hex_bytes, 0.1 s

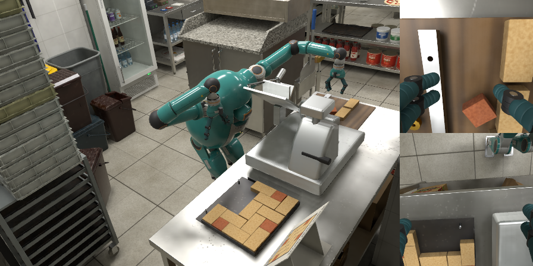R -26 929 1394, 0 100 0, 68 0 73, 126, tips 0 -75 146, 12 74 147, -12 74 147. L 718 1079 1931, -1 100 -1, 71 0 -71, 63, tips 0 41 146, 12 -39 146, -12 -39 146. Base. Camera 1190, -6 56 83, 99 12 0

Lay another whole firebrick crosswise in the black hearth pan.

80080080080080080000080080080080080080080080080087E9218388067FA7DC81F800800800800800800800800800800800800
